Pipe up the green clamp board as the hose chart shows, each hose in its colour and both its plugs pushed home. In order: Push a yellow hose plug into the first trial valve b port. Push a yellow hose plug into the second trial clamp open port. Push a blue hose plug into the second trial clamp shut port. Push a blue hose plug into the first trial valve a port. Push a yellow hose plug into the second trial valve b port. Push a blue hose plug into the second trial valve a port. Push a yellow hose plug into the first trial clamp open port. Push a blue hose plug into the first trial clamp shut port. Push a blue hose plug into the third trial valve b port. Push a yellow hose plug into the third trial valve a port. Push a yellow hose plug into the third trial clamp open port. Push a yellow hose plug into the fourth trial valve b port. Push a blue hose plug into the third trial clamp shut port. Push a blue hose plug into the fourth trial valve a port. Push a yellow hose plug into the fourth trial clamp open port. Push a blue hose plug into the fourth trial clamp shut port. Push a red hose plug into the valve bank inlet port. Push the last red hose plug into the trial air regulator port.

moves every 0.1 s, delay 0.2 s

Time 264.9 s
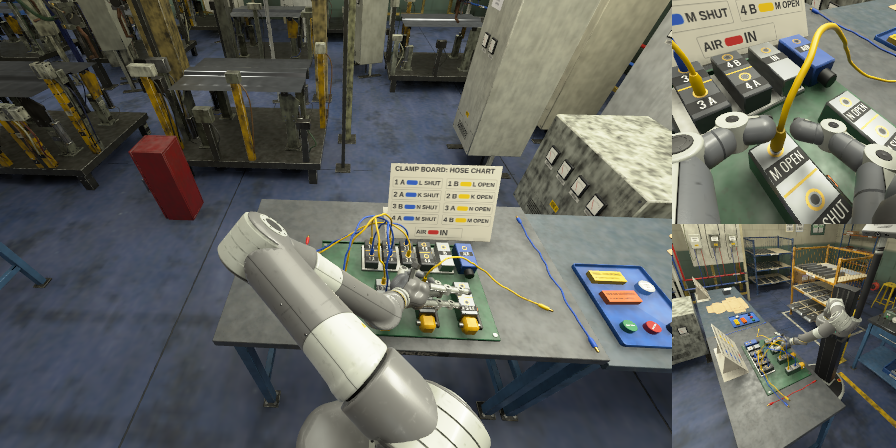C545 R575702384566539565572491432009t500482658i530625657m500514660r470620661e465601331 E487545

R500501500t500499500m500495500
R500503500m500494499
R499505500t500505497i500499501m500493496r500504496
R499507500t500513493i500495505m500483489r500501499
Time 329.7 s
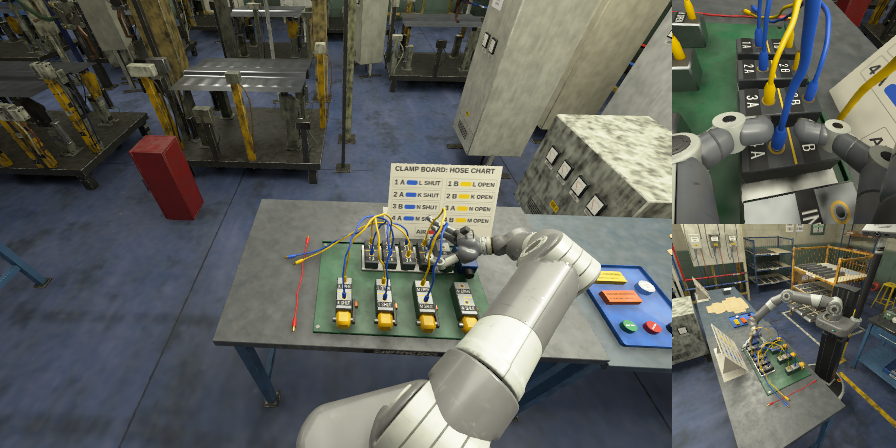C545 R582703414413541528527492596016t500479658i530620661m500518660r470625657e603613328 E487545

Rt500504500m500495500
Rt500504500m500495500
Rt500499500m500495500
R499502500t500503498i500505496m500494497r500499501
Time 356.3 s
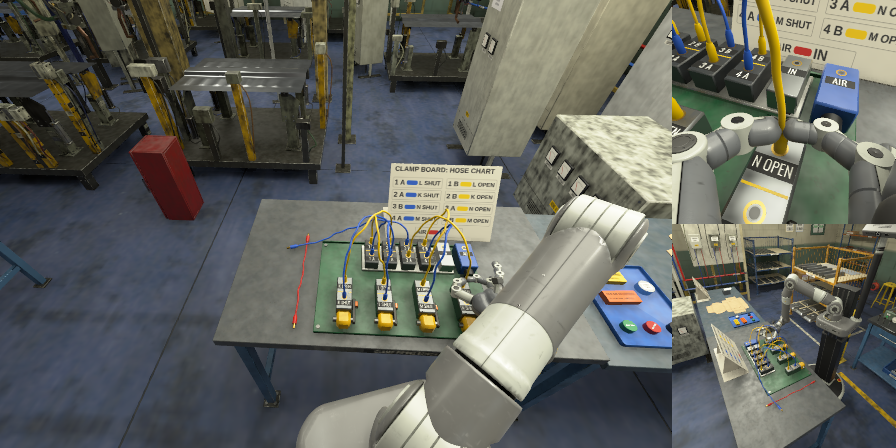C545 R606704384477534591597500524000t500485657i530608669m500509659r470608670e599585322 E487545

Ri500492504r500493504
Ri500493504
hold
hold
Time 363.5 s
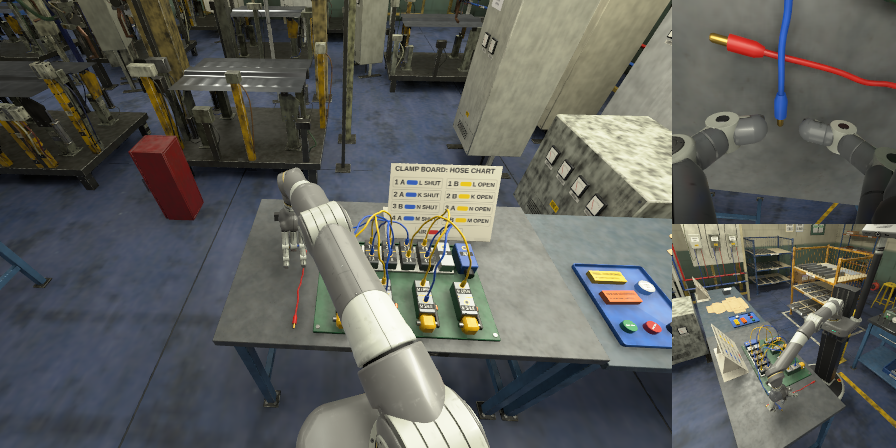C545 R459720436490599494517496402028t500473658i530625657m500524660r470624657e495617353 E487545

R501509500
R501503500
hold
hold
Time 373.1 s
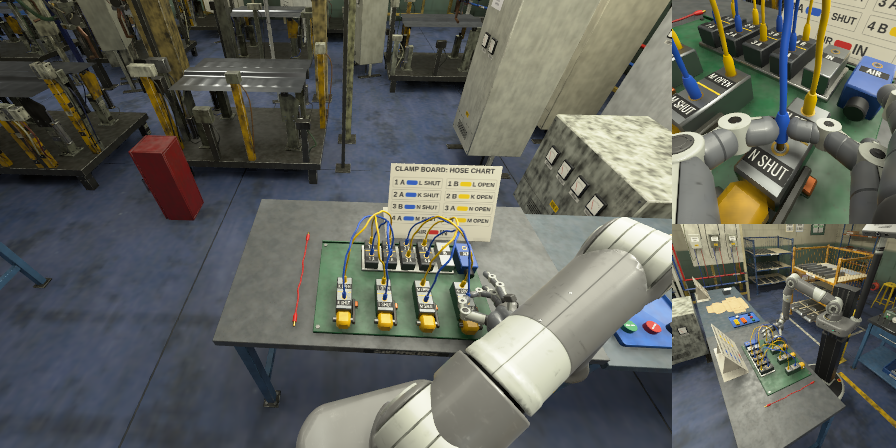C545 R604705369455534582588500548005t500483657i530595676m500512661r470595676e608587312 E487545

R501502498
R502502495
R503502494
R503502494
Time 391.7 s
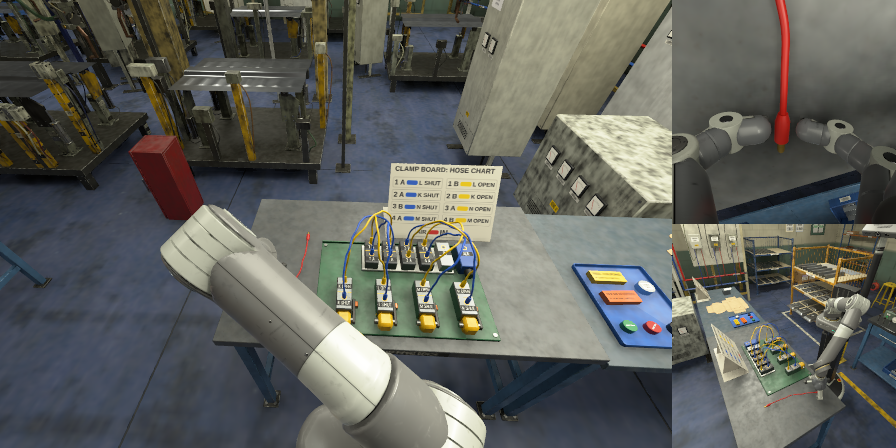C545 R448726366500600494586497449019t500477658i530625657m500520660r470622659e459579311 E487545

Rt500503500m500495500
Rt500503500m500495500
Rt500504500m500495500
Rt500501500m500501500
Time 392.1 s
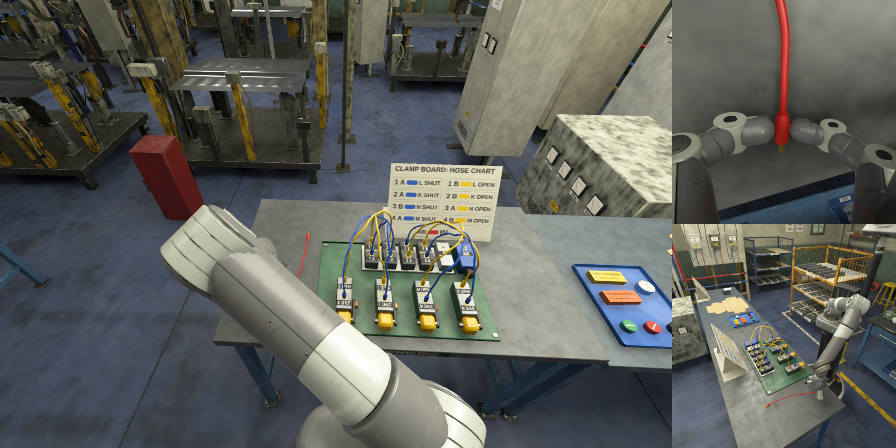C545 R448726366500600494586497449011t500480658i530625657m500514660r470622660e459579311 E487545

Rt500505497i500497503m500490494r500501499
Rt500512493i500493506m500479486r500498502
Rt500517489i500493506m500471479r500494505
Ri500492506m500473481r500492506
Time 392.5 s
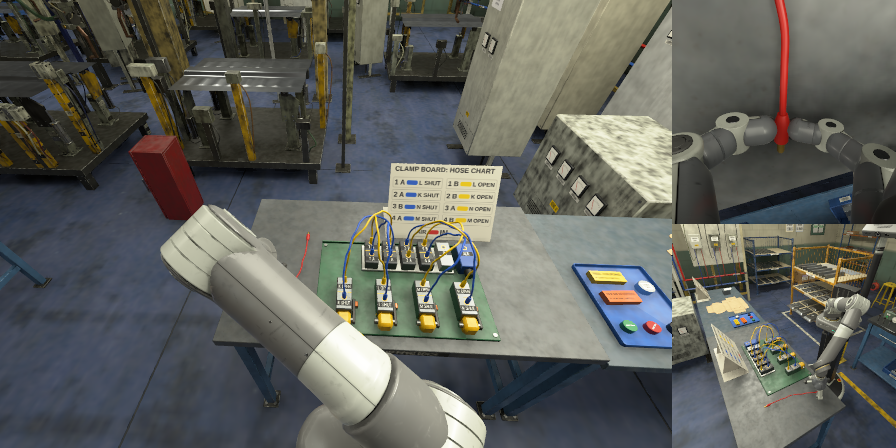C545 R448726366500600494586497449006t500482657i530622659m500512659r470621661e458579311 E487545

Rt500518489i500492506m500473481r500492506
R500500500t500518490i500492506r500494504
Ri500492506
Ri500492505r500497502
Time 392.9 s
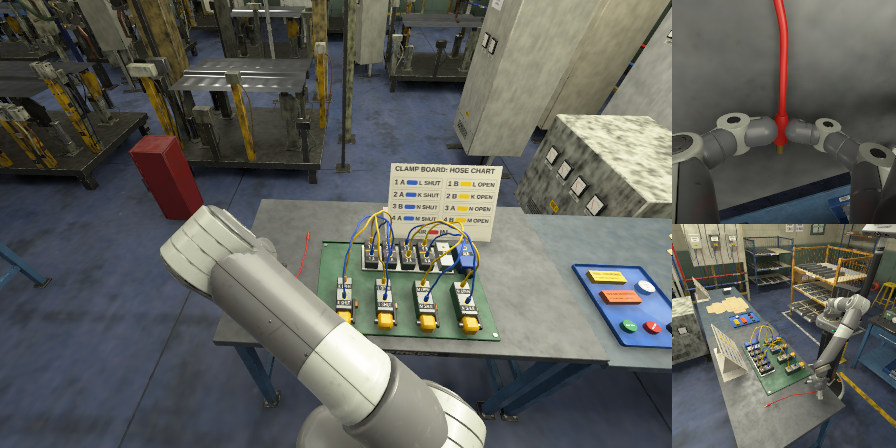C545 R448726366501600493586496449005t500483656i530615665m500511659r470611668e458579311 E487545

R499499501i500492505m500472481
R499490501i500492505
R499478502501500501500i500492505
R501464504502500500500i500492505
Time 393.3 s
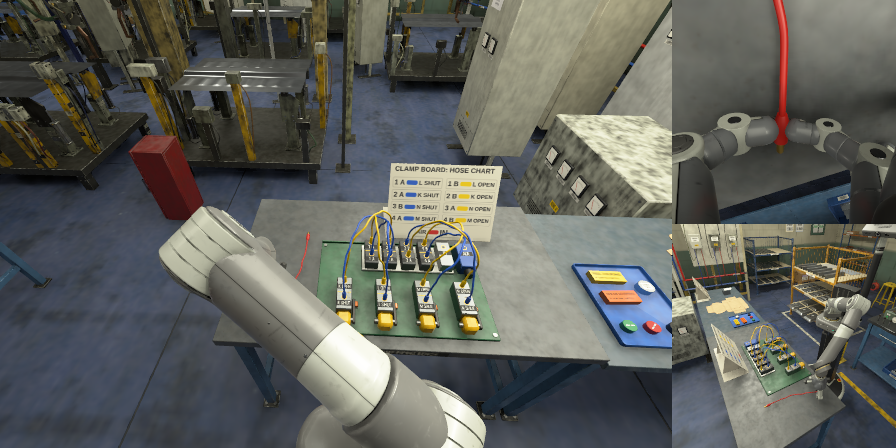C545 R448724366501600493586496449005t500483657i530608669m500511659r470606672e459578310 E487545

R502455506503499499500i500493504
R504451509504498498500
R504449512505497497500
R506449515506496496500i500498501
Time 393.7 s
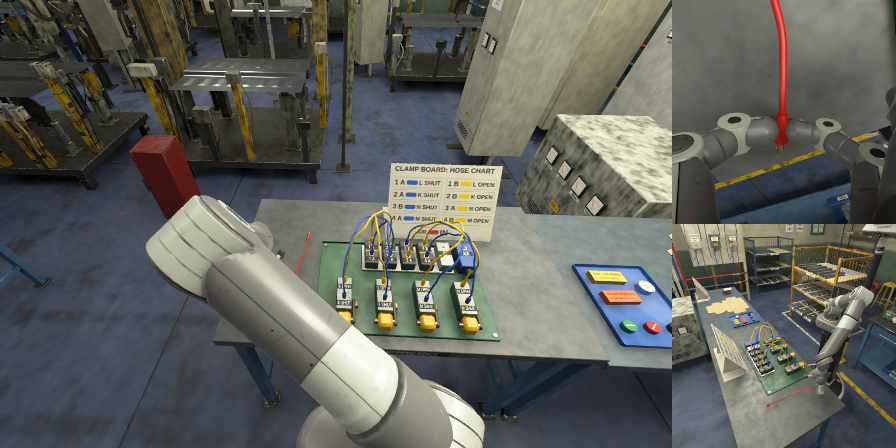C545 R449709369502600497586497450005t500483657i530601674m500511659r470605672e461570305 E487545

R509450518507495495500
R510451519507496495500
R511452520507496495500
R513453520507496495500
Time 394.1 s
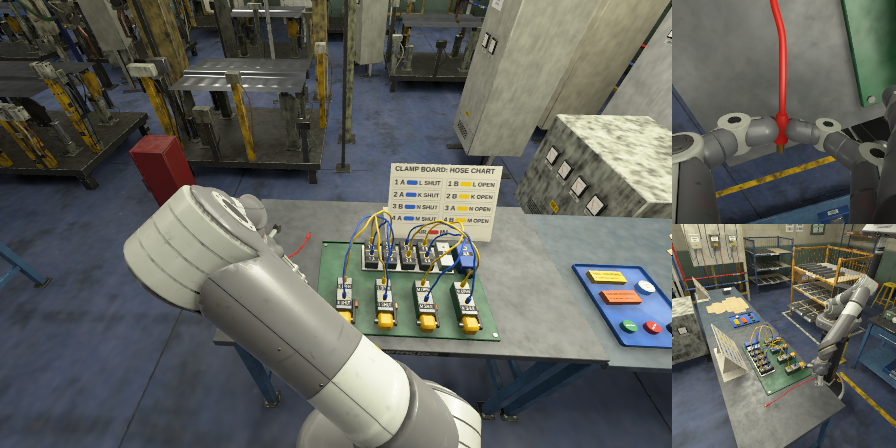C545 R453684377508599508589497455005t500483657i530599675m500511659r470605672e466557293 E487545

R515453519507497496500
R515452519506498497500
R515452518505498497500
R516453518504498497500
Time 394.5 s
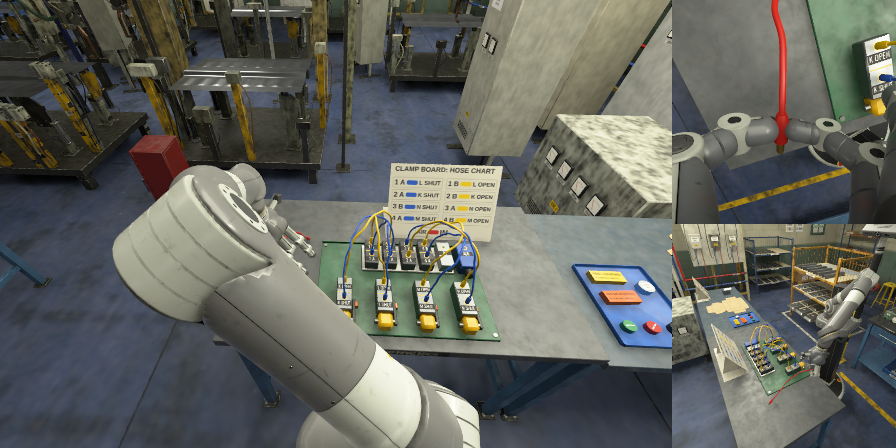C545 R458665384512598518591497459005t500483657i530598675m500511659r470605672e470551288 E487545

R517453517503499497500
R518452517503499498500
R519453516
R520453515502500499500
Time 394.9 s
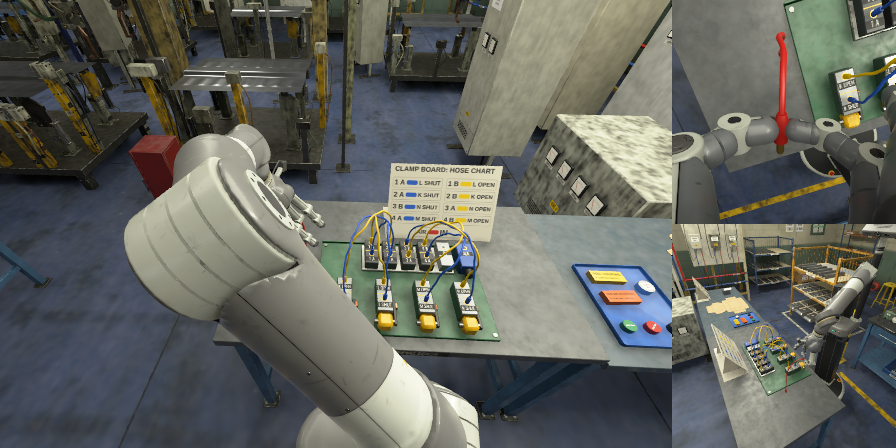C545 R467641393514596524592496462005t500483657i530598675m500511659r470605672e479543285 E487545

R520453515
R521453514501500498500
R522454514
R523454514
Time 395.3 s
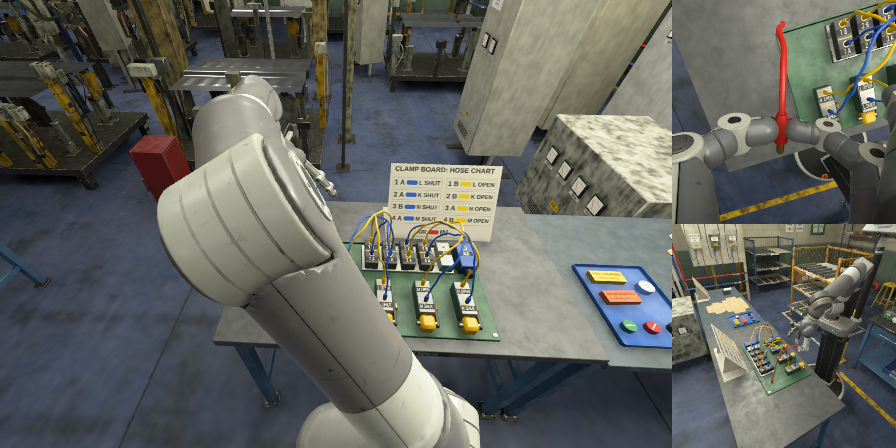C545 R476620400516595527592495462005t500483657i530598675m500511659r470605672e486539286 E487545

R525455514
R526456514501501500500
R528456513
R530458513
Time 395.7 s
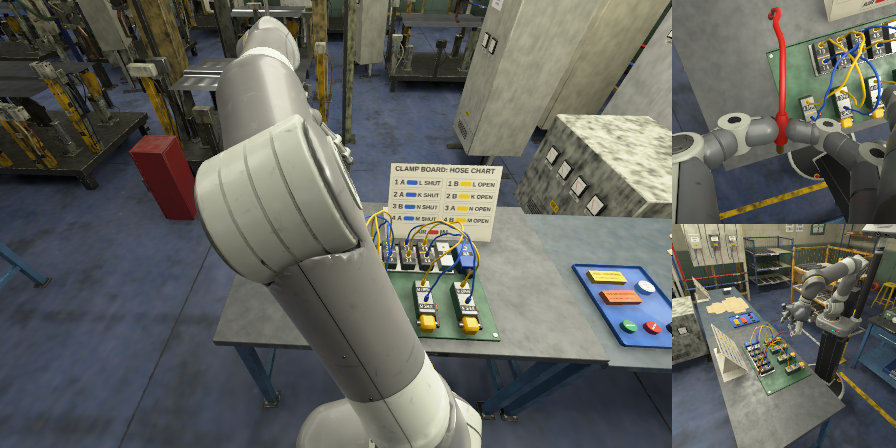C545 R486600405516595527592495461005t500483657i530598675m500511659r470605672e492537289 E487545

R532459513500500499500
R534461512
R537464511501500500500
R540467510
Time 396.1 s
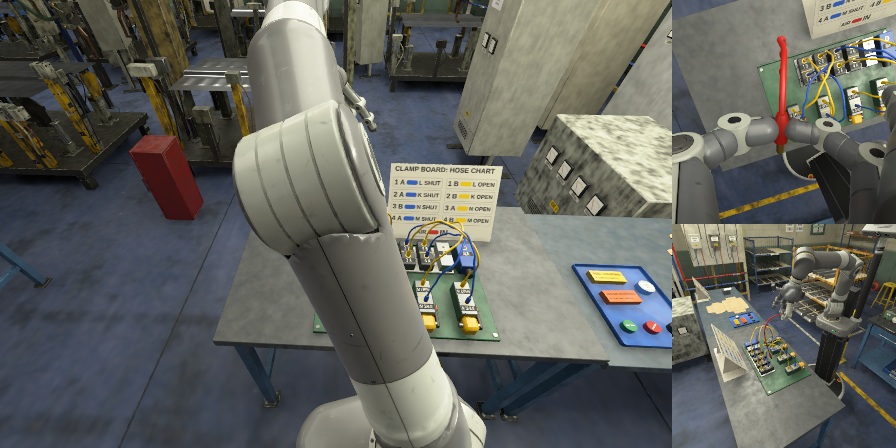C545 R500581411517595527592495461004t500483657i530598675m500511659r470605672e497537296 E487545

R544470510501500500500
R547476509501499500500
R549482508501499500500
R551487506502499500500
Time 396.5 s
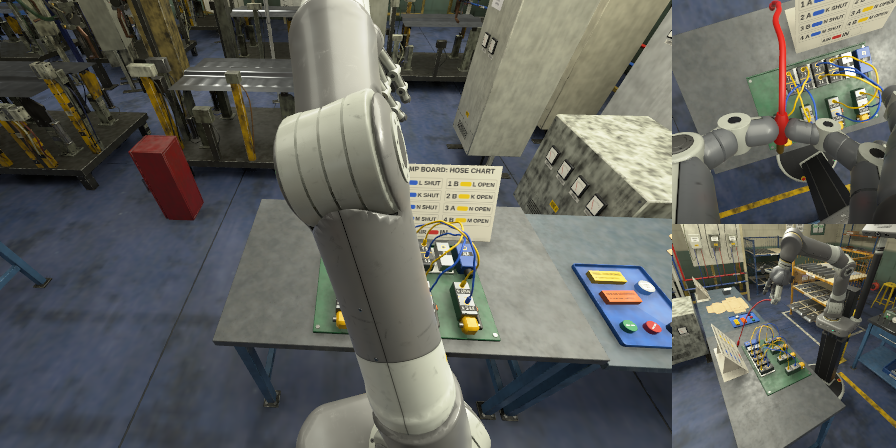C545 R519568415516594529592496462004t500483657i530598675m500511659r470605672e504538303 E487545

R553493504503498500500
R554498502503498500500
R554503501503498500500
R553507500503498500500
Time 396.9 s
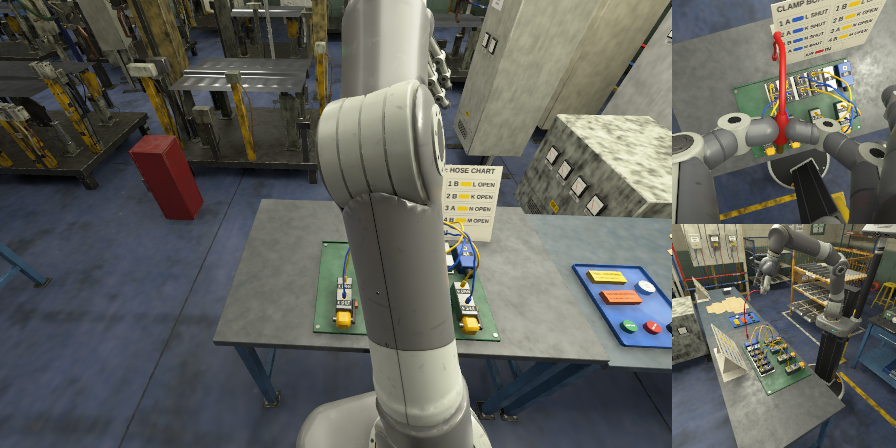C545 R543565417515594532593497464004t500483657i530598675m500511659r470605672e513537305 E487545

R552510499503498500500
R551513497503498500500
R551516496503499500500
R551519495504499500500
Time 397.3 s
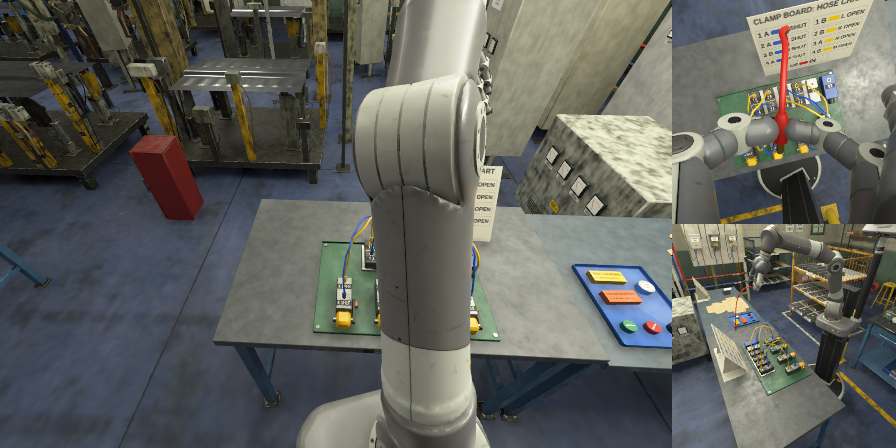C545 R563568417513593535594499467004t500483657i530598675m500511659r470605672e519535305 E487545

R549521493504498500500
R548522491504498501500
R547523491504498501500
R547525490503498501500
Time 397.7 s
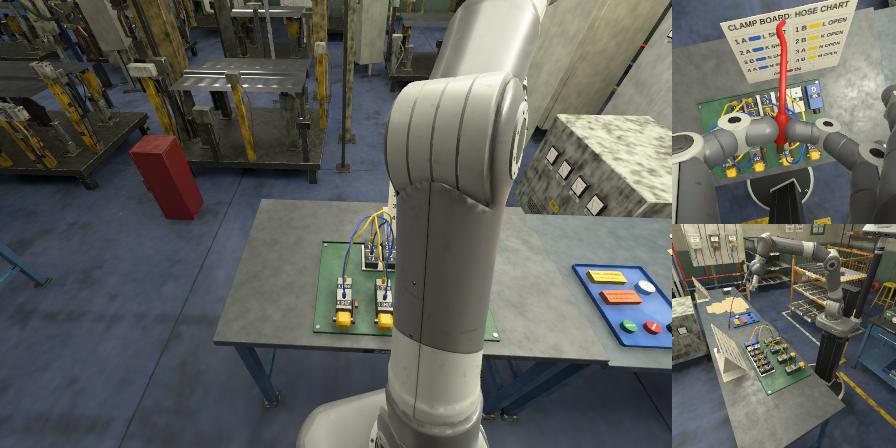C545 R588578414511591540595502470004t500483657i530598675m500511659r470605672e528534304 E487545

R546527489503498501500
R544527487504499501500
R543527485504499501500
R542528483504498501500
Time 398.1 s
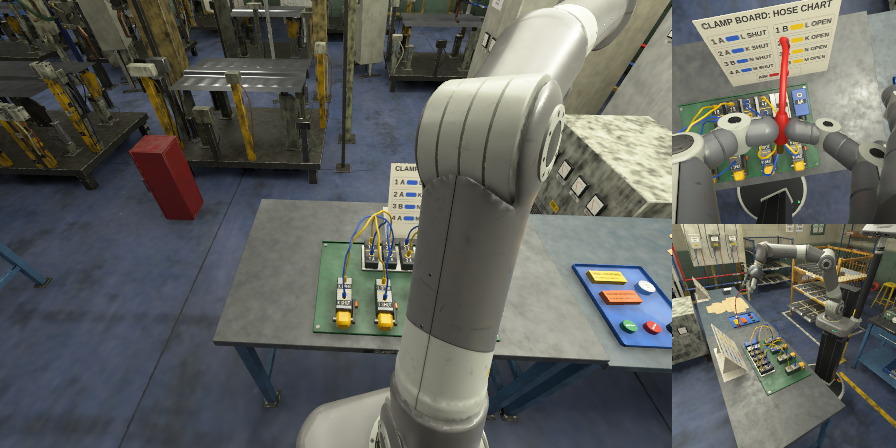C545 R608590409508589545596505473004t500483657i530598675m500511659r470605672e535535305 E487545

R542530482504498501500
R541531481504499502500
R540530479503499502500
R538531477503499502500e521508507
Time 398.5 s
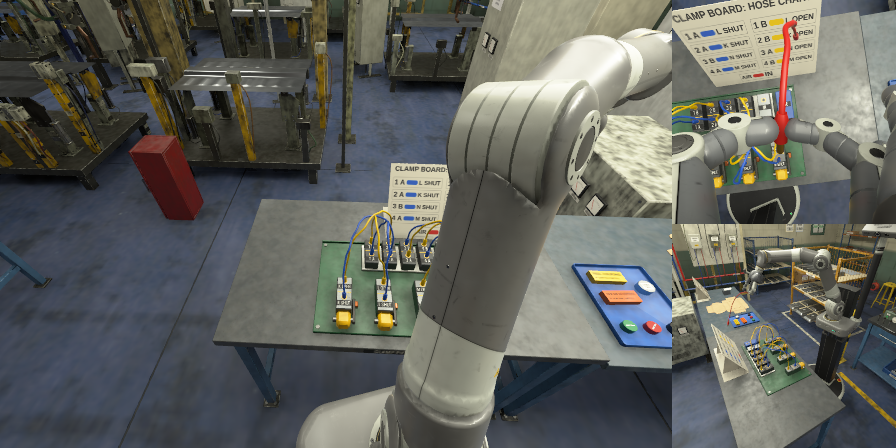C545 R627603401504587550597509477004t500483657i530598675m500511659r470605672e544537307 E487545

R536532475504499503500e522508506
R534533474504499503500
R534533473504499503500
R532534472505500503500
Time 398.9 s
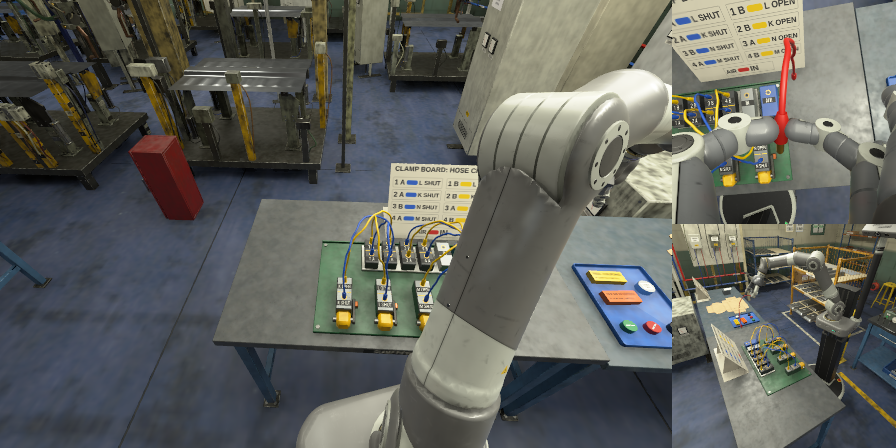C545 R643617390500584554597514479004t500483657i530598675m500511659r470605672e555541310 E487545

R530535471505500503500
R526536470505499504500
R523538469505499504500
R520540470506499505500
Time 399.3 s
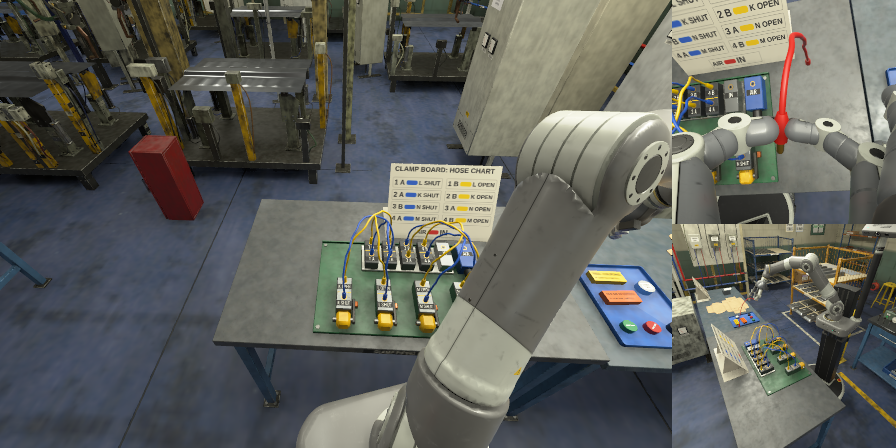C545 R656633378494580560596520482004t500483657i530598675m500511659r470605672e569546311 E487545

R515542471507499505500
R508544474508499506500
R501543480509499506500
R495538487508499505500
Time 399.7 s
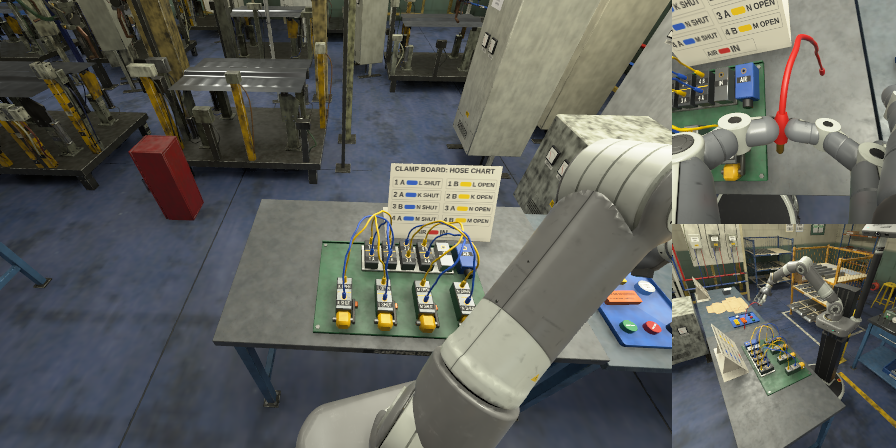C545 R662651365487573567594530486004t500483657i530598675m500511659r470605672e584554308 E487545

R491532493507499505500
R490524498506498504500
R492518500505498502500
R496510501
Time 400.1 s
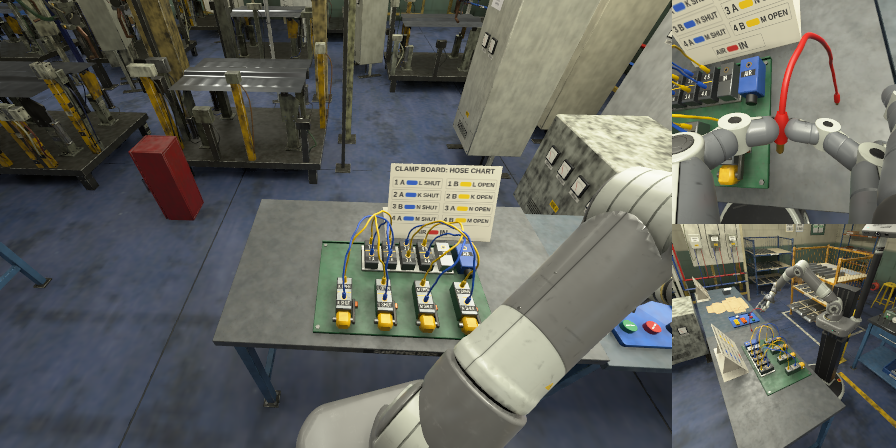C545 R659664362481564574592537491004t500483657i530598675m500511659r470605672e592560306 E487545

hold
hold
hold
R498508500502498502500
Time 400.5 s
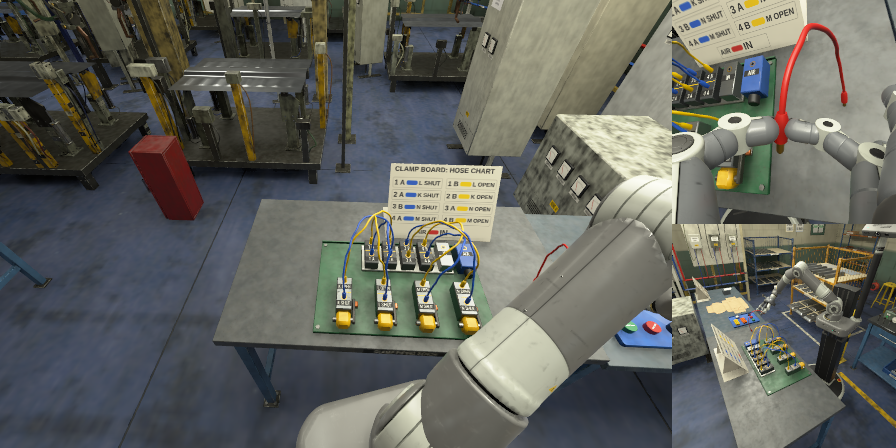C545 R658668362479562576592538494004t500483657i530598675m500511659r470605672e595563306 E487545

R496518502505496504500
R498528506508493504500
R498531512510490504500
R498532519511488502500
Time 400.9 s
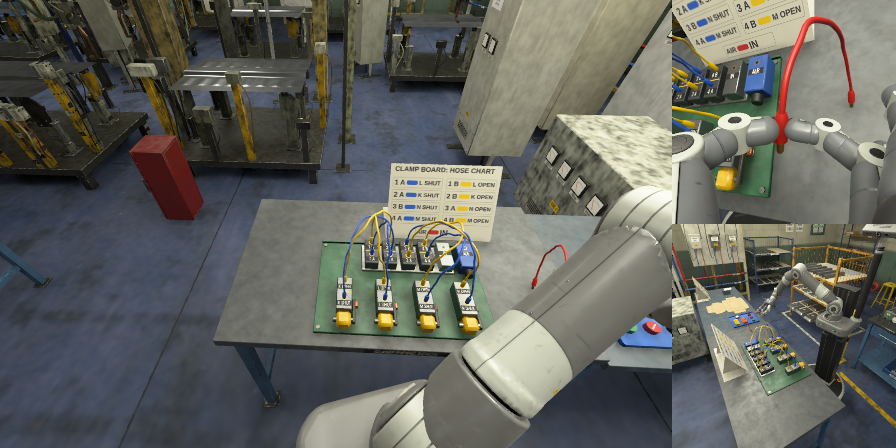C545 R657675364472555578591542503004t500483657i530598675m500511659r470605672e602571305 E487545

R498530526512487500500
R495527533513489500500
R491526537513491500500e513550508
R484524539513495501500
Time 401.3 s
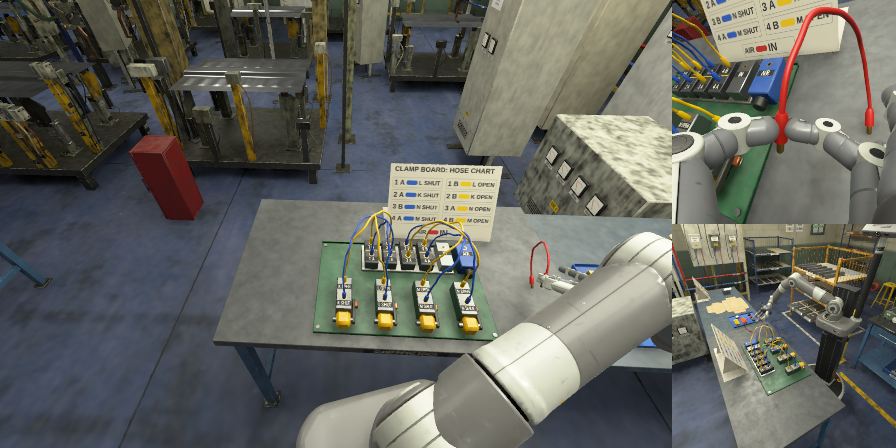C545 R655688375456540580587541527004t500483657i530598675m500511659r470605672e614593305 E487545

R477522540513500502500
R472518539513503502500
R468514538513504502500
R466509538513504499500
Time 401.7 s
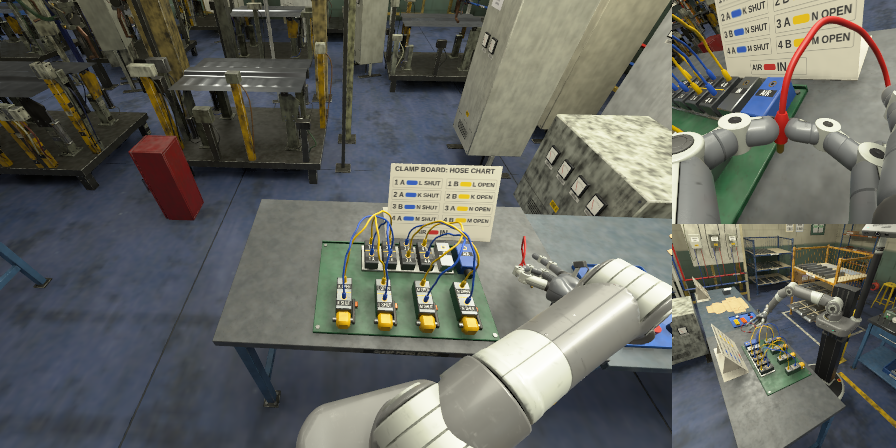C545 R646697392452523585585537538004t500483657i530598675m500511659r470605672e616609309 E487545

R467503538513504496500
R469498536513501492500
R470495534512497489500
R472492530509495487500
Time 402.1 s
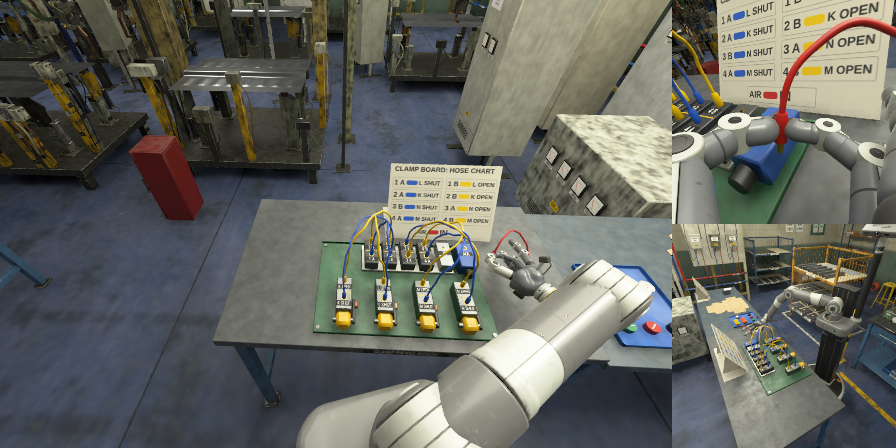C545 R632699409455508589588523542004t500483657i530598675m500511659r470605672e614614314 E487545

R472492526505493486500
R471493520501492485500e484483519
R469496515497491485500
R469498511493491487500
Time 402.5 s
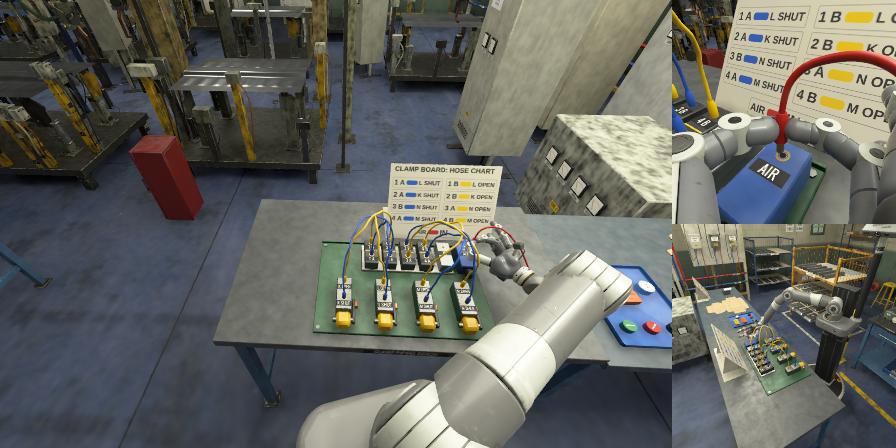C545 R620696421448510585585501552004t500483657i530598675m500511659r470605672e609612321 E487545

R471501507491492488500
R473503505490493488500
R475505505490494489500t500519489i500499500m500470479
R478506505491495491500
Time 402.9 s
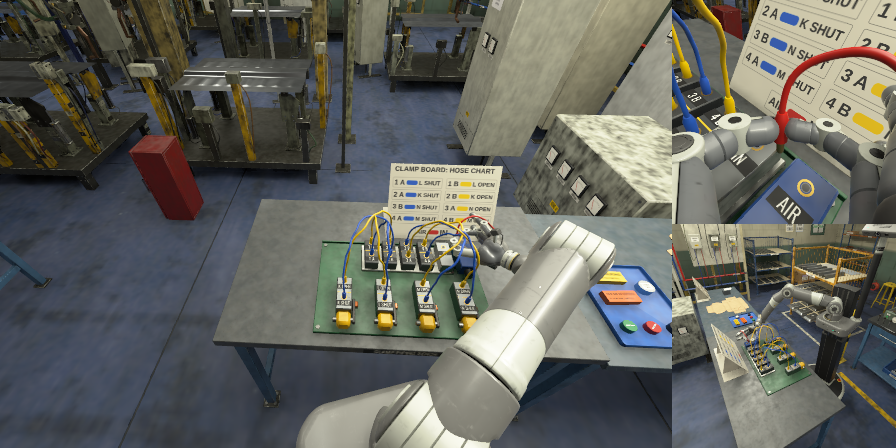C545 R607697424442530576578492562004t500483657i530598675m500511660r470605672e600600328 E487545

R482507505493496493500
R487508507495497495500i500497501m500470478
R491508509496498496500
R495505506
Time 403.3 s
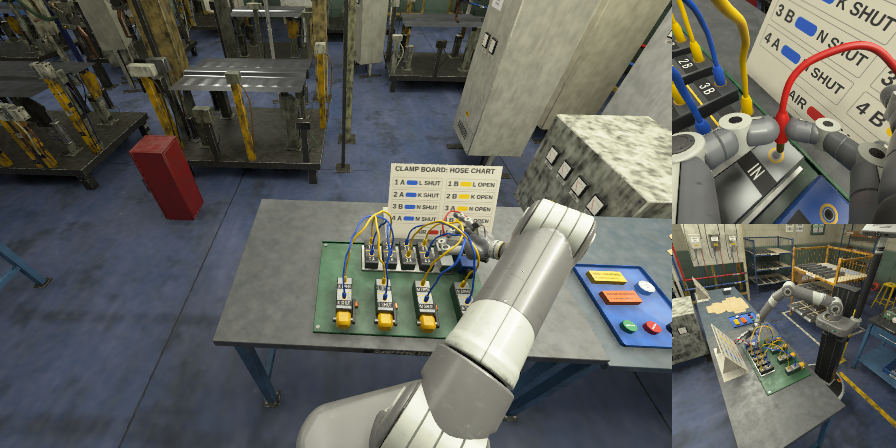C545 R599700427442544568573491568004t500484657i530597676m500511660r470605672e593595333 E487545

hold
hold
hold
R499500500
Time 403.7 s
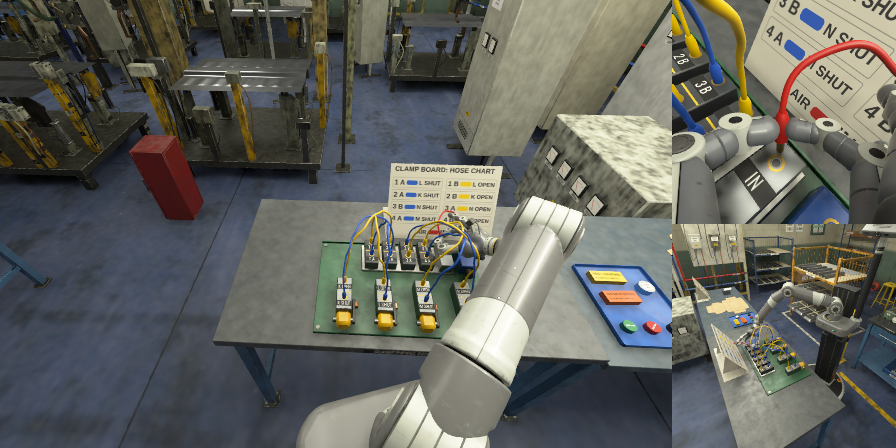C545 R597702428442547567572491569004t500484657i530595676m500511660r470605672e591596335 E487545

R500500499m500471479
R502503495t500517490m500473481
R505505492t500516491m500475483
R503506494t500515492m500476485
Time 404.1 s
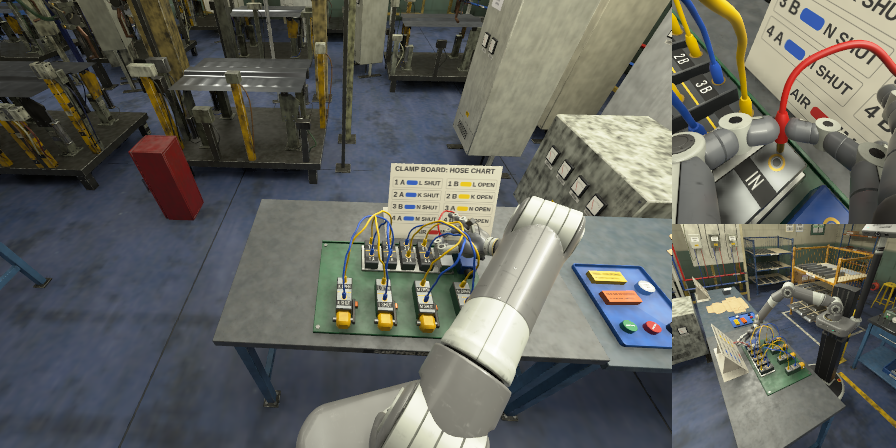C545 R598702427442547567572491569004t500484657i530595676m500511660r470605672e592596334 E487545

R500506499t500514492m500477485
R499506501
R499505502m500478486
Rt500513492
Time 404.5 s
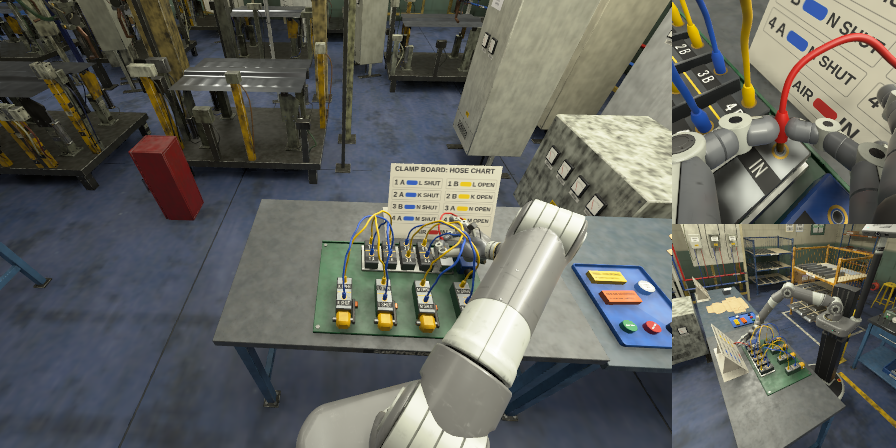C545 R598705426442547567572491569004t500483658i530595676m500511661r470605672e593598334 E487545

R499501500
hold
Rt500513493m500479487
hold
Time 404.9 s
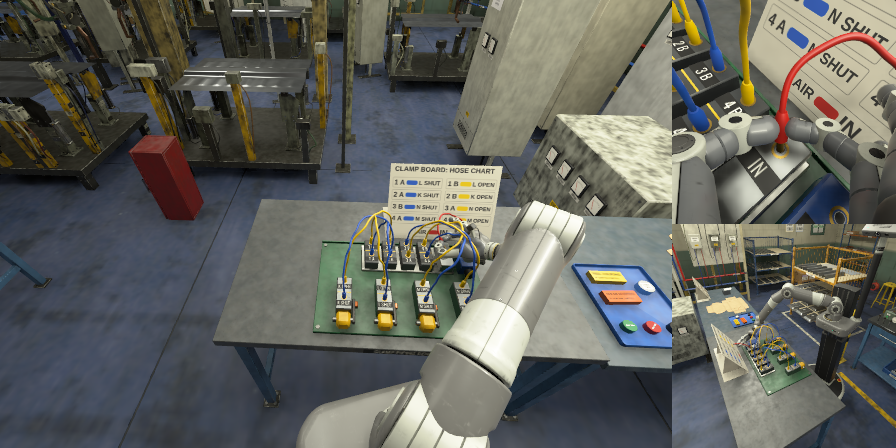C545 R598705426442547567572491569004t500483658i530595676m500511661r470606672e593598334 E487545

R500500500
R503500498
R506500495
R508500493
R510501492
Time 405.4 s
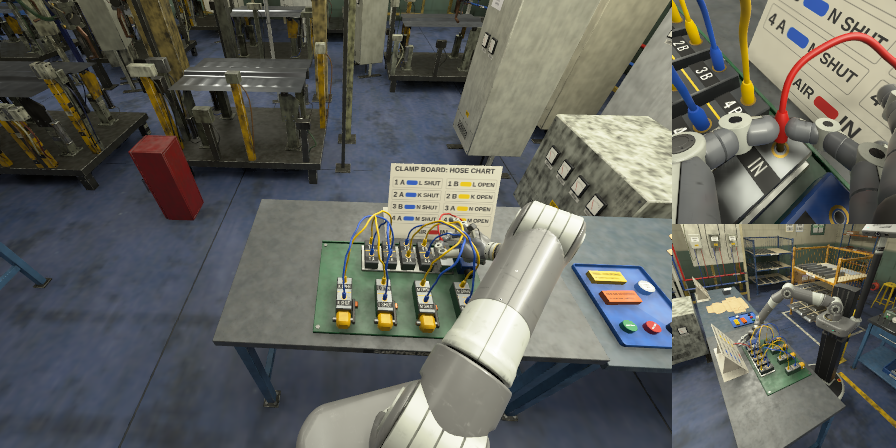C545 R599705426442547567572491569004t500483658i530595676m500511661r470606672e593598334 E487545

R511501491
R510502491
R506503496
R502504499
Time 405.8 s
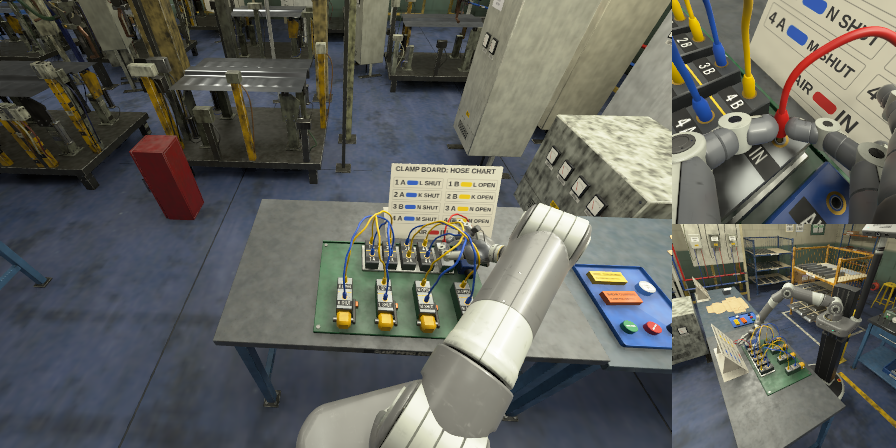C545 R602705423442546567572491569005t500483659i530595676m500511661r470606672e595598333 E487545

R499505501
R498506503
R498506503t500515491m500478485
R498504503
